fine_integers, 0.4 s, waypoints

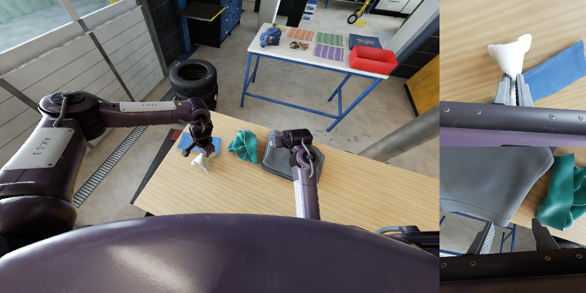R 522 -287 958, 50 -8 -86, -8 99 -14, 60. L 476 79 939, 11 5 -99, 72 69 11, 9. Base. Head 0 58. Camera 125 0 1561, 53 0 -85, 0 -100 0
52235,-28711,95756,-1583,26188,-1515,6004,47632,7869,93887,12084,28117,1380,880,0,0,0,13,10112

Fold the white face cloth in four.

51726,-29373,95909,-1107,26245,-1029,6004,48049,4767,94068,15141,26082,1848,581,-14,-2,-2,14,10110
